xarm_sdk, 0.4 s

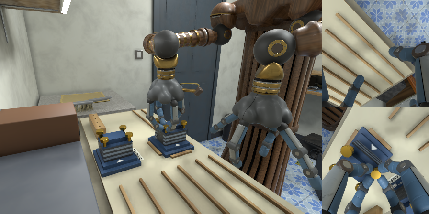R 660 146 124, -8 -9 -99, 100 -2 -8, 21, tips 0 -21 177, 22 0 177, 0 20 177, -19 0 176. L 531 409 115, 0 0 -100, -100 -6 0, 88, tips 0 54 179, 146 0 158, 0 -54 179, -146 0 157. Camera 951 688 391, -42 -85 -31, -90 44 2
right.set_servo_cartesian([660.0, 146.2, 123.7, -175.4, 5.2, 89.5])
right.set_gripper_position(92)
right.move_thumb(0.0, -20.7, 176.7)
right.move_index(21.9, -0.5, 176.9)
right.move_middle(0.1, 20.0, 176.7)
right.move_ring(-18.7, 0.1, 176.2)
left.set_servo_cartesian([530.7, 408.6, 114.7, -180.0, -0.3, -86.7])
left.set_gripper_position(384)
left.move_thumb(0.0, 53.9, 178.6)
left.move_index(145.9, 0.1, 157.5)
left.move_middle(0.2, -54.0, 178.6)
left.move_ring(-145.7, 0.1, 157.2)

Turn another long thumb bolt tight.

right.set_servo_cartesian([660.2, 146.8, 123.7, -179.1, 6.8, 55.2])
right.set_gripper_position(21)
right.move_thumb(0.0, -14.2, 173.0)
right.move_index(8.0, 0.9, 170.5)
right.move_middle(0.0, 7.2, 169.9)
right.move_ring(-7.3, -0.2, 169.9)
left.set_servo_cartesian([530.9, 408.7, 114.6, -180.0, -0.2, -86.7])
left.set_gripper_position(383)
left.move_thumb(0.0, 54.6, 178.6)
left.move_index(146.4, 0.1, 157.1)
left.move_middle(0.2, -53.6, 178.8)
left.move_ring(-145.5, 0.1, 157.9)
